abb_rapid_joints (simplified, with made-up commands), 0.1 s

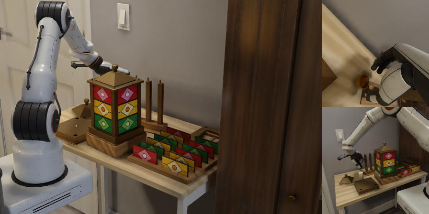R joints -39 38 87 -70 62 52, 658 294 72, -3 -39 -92, 100 -8 0, 61, tips 21 25 177, 33 107 178, 8 108 177, -14 57 94, -30 55 85. Torso joints 477. Base. Camera -649 -1172 850, 68 63 -38, 69 -73 1
MoveAbsJ [-39.2,37.8,86.9,-69.9,62.3,51.6], v10, fine, tool0;
g_MoveTo 61.1;
Set_thumb [21.0,25.4,176.6];
Set_index [33.4,107.4,178.0];
Set_middle [8.5,108.2,177.5];
Set_ring [-14.1,57.2,93.9];
Set_little [-30.4,55.4,85.1];
Set_torso [477.4];
Set_base [0.0,0.0,0.0];

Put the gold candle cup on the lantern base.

MoveAbsJ [-39.2,37.8,88.7,-70.5,59.5,53.0], v80, fine, tool0;
g_MoveTo 60.7;
Set_thumb [21.6,25.7,176.3];
Set_index [33.4,107.2,178.5];
Set_ring [-14.1,57.3,94.0];
Set_little [-30.1,55.4,85.2];
Set_base [-0.2,0.2,0.0];
